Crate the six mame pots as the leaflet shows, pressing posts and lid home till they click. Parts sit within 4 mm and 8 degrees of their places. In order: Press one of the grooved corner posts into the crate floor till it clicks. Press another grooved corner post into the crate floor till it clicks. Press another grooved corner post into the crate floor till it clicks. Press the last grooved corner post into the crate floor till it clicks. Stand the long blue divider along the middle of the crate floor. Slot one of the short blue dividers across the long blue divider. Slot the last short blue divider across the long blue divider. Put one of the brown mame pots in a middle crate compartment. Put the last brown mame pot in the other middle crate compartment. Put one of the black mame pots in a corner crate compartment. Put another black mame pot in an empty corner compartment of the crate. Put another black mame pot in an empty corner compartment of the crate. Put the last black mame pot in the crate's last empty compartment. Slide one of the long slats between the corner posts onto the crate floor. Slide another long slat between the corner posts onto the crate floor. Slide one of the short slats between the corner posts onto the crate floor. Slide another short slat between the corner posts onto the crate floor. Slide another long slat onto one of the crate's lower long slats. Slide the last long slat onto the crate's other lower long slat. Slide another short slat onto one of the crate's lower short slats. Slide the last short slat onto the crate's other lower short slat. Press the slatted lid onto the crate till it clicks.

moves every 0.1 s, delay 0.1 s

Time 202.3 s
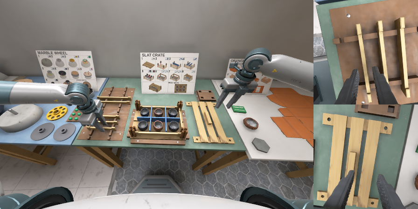C549 R592610342500600500600500497050e654548284 L423636322500600499503501600030e350539288 E500549

hold
hold
hold
L500500499500500500470
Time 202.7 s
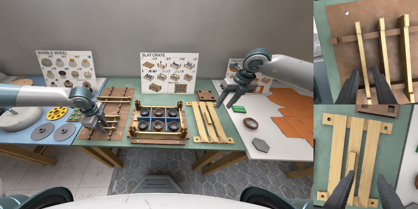C549 R592610342500600500600500497050e654548284 L423639322500600500502500600030e350542289 E500549

hold
hold
hold
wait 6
L501488499
